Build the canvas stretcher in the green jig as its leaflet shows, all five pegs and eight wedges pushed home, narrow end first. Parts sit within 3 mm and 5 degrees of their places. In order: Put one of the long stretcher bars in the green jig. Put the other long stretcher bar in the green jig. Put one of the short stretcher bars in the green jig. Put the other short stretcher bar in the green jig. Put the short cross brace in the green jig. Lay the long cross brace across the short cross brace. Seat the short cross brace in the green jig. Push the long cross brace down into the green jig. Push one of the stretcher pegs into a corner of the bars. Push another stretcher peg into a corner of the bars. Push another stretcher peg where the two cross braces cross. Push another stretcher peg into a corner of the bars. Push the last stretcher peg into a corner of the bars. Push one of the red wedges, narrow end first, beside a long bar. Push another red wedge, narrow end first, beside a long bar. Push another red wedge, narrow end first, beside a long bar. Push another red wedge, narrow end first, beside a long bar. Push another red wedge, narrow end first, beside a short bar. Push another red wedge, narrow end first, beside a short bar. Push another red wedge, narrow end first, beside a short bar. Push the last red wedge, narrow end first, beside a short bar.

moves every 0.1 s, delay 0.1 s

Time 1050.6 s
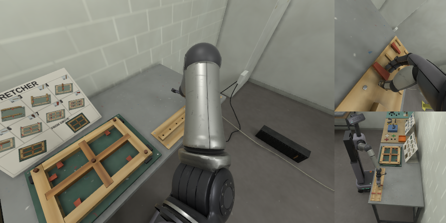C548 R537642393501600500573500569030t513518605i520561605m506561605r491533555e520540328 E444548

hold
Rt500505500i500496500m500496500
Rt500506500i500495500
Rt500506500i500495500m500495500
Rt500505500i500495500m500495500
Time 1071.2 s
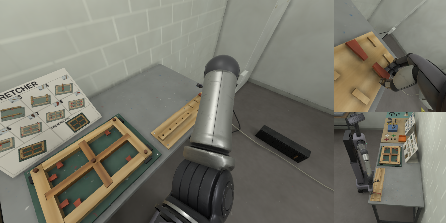C548 R570638401500600500570500572016t513523604i520551605m506552605r491534550e534548329 E444548

R500469498
R500478499r500501498
hold
hold
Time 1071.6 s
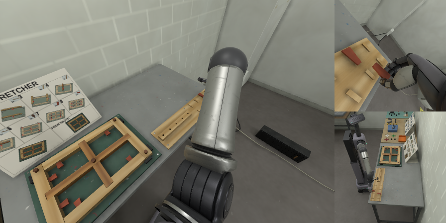C548 R571629401500600500570500572016t513523604i520551605m505552605r491535547e535541326 E444548

hold
R499498499
hold
hold
B502493500
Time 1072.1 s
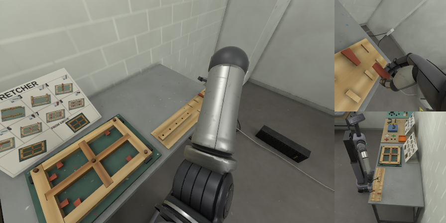C548 R571629401500600500570500572016t513523604i520551605m505552605r491535547e535541326 E444548

B506480500
B510466500
B513455499
R500502503500500500500 B515448499
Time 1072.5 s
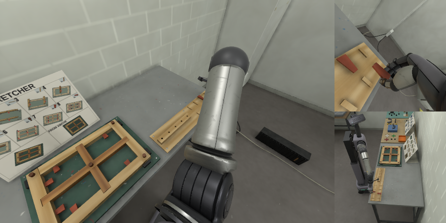C548 R571628402500600500570500572016t512523604i520551605m505552605r491535547e537541330 E444548

B516444500
B516443500
B515447500
B513455500
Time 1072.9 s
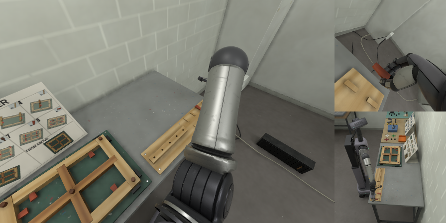C548 R571629401500600500570500572016t512523604i520551605m505552605r491535547e536541328 E444548

B510466500
B507479499
B503492500
hold
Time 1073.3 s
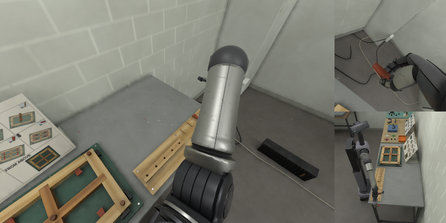C548 R570629400500600500570500572016t512523604i520551605m505552605r491535547e534540324 E444548

hold
hold
hold
hold
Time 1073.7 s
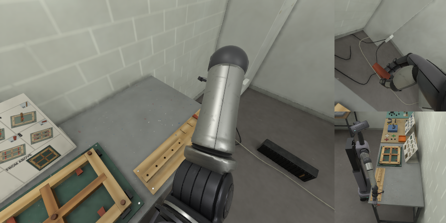C548 R571629401500600500570500572016t512523604i520551605m505552605r491535547e535541326 E444548

Rt499508498m500497499r500501500
hold
hold
hold
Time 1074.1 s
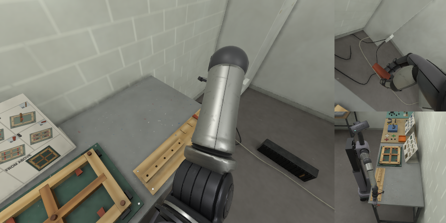C548 R571629401500600500570500572016t512523604i520551605m505553605r491536547e535541326 E444548

R495499497498496500500
R490499494494492500500e503497497
R480499487488483500500e504493495
R470499481483474499500e503490493
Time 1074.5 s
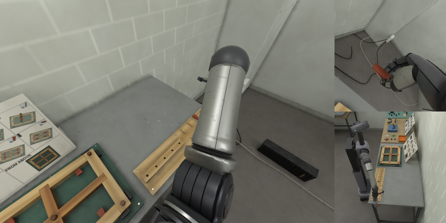C548 R569629401500600498568501574016t511523604i520551605m505553605r491536547e535540325 E444548

R459499475478465498500e499487492
R451499470476459496500e493485492
R446499466475454495500e484483494
R443500464476452493500t502508499m500496499e476482494
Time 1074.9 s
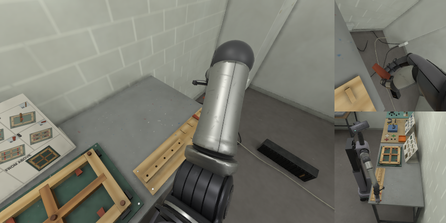C548 R559629393507597478541517590016t511523604i520551605m505553605r491536547e535536323 E444548

R441500462478451492500e474482493
R440501460481450491500e476482491
R439501458483449490500e477481489
R439501457486449490500e477481487
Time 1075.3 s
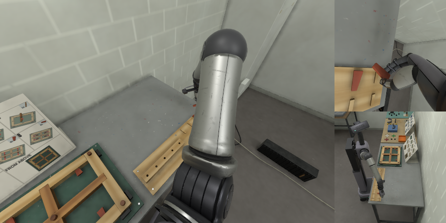C548 R539629380534587465488541590016t512523605i520551605m505553606r491536547e525528320 E444548

R438500456488449491500
R438500455490449491500
R438500453492448492500
R438500452493448493500
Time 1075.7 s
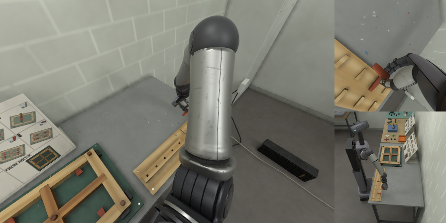C548 R520629367559578481448555565016t512523605i520551605m505553606r491536547e516522315 E444548

R439500451494448495500
R439500451494448496500
R440500451494448498500
R440500451495448499500
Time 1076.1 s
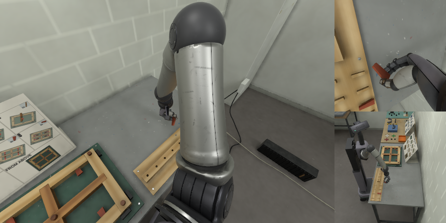C548 R501629353566574514425562524016t512523605i520551605m505553606r491536547e508518309 E444548

R441500451495448500500e497495492
R441499451495447501500e502499499
R442499452493447503500e509504508
R442499453492447504500e512510516
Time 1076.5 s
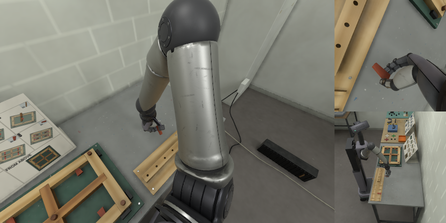C548 R482629339549575544426563476016t512523605i520551605m505553606r491536547e507517307 E444548

R443499454491447505500e515518525
R443498454490446505500e515527533
R443498455489446506500e512536539
R443498456487447506500
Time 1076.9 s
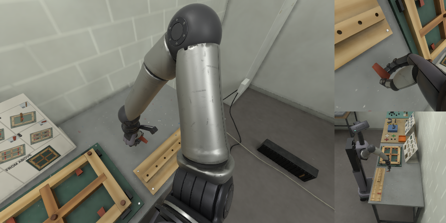C548 R463629324516582555452555432016t512523605i520551605m505553606r491536547e511524316 E444548

R443498458485447506500
R443497459483447505500
R444498461480447504500
R444498461478447503500
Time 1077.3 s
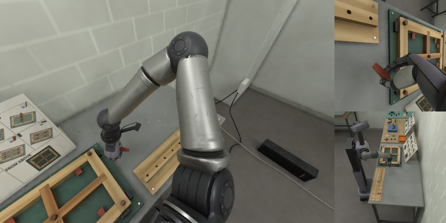C548 R446629312486589544491543410016t512523605i520551605m505553606r491536547e508535325 E444548

R444499462475447502500
R444499462474448501500
R448500464474453500500e435549489
R454502467476459499500e437547481
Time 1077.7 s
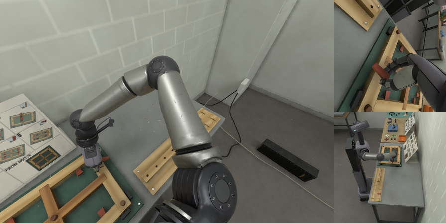C548 R426629298470595502550518415016t512523605i520551605m505553606r491536547e487554327 E444548

R466510474480469498500
R477518482486478498500
R487523490
R494523495
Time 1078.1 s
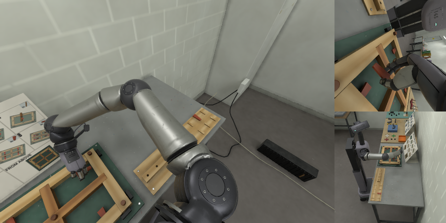C548 R416632290476593474574501433016t512523605i520551605m505553606r491536547e475563323 E444548

R498516497
R500509498
hold
hold
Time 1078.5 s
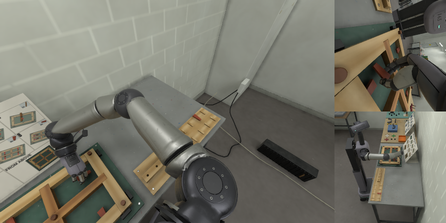C548 R414638289477593470578499437016t512523605i520551605m505553606r491536547e471568320 E444548

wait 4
R501499499
Rt502509497i500497499
hold
hold
